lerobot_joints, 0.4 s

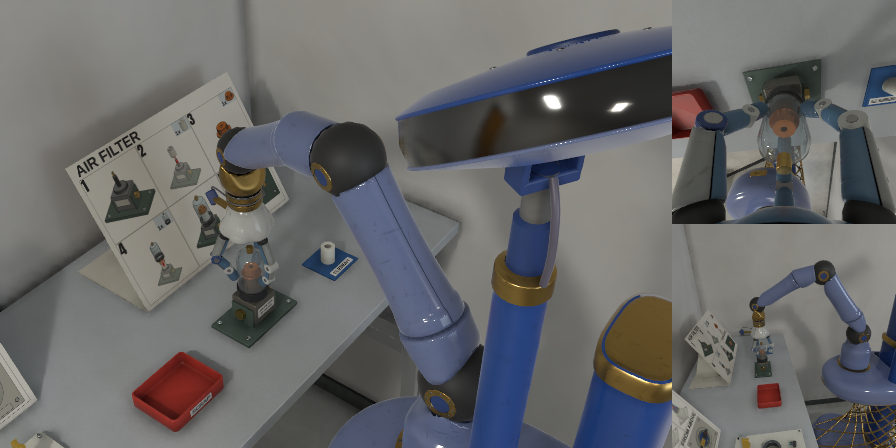R joints -2 29 -18 96 10 58 108, 524 -97 112, -1 1 -100, -62 -79 0, 45, tips 0 -29 146, 26 14 146, -27 16 146. Torso joints 460. Base. Camera -275 736 1138, 46 -63 -63, -81 -59 0
{"j1.pos": -1.7, "j2.pos": 28.5, "j3.pos": -18.0, "j4.pos": 96.1, "j5.pos": 10.3, "j6.pos": 57.8, "j7.pos": 108.3, "grip.pos": 31, "thumb_x.pos": 0.0, "thumb_y.pos": -29.3, "thumb_z.pos": 146.0, "index_x.pos": 26.1, "index_y.pos": 14.4, "index_z.pos": 145.7, "middle_x.pos": -27.0, "middle_y.pos": 16.4, "middle_z.pos": 146.0, "t1.pos": 459.6, "forward.pos": 0.0, "left.pos": 0.0, "turn_left.pos": 0.0}

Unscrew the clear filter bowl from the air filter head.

{"j1.pos": 7.0, "j2.pos": 27.3, "j3.pos": -6.6, "j4.pos": 96.5, "j5.pos": 4.5, "j6.pos": 57.2, "j7.pos": 58.7, "grip.pos": 21, "thumb_x.pos": 0.0, "thumb_y.pos": -15.0, "thumb_z.pos": 140.5, "index_x.pos": 9.1, "index_y.pos": 4.1, "index_z.pos": 138.2, "middle_x.pos": -7.9, "middle_y.pos": 5.2, "middle_z.pos": 137.9, "t1.pos": 459.6, "forward.pos": 0.0, "left.pos": 0.0, "turn_left.pos": 0.0}
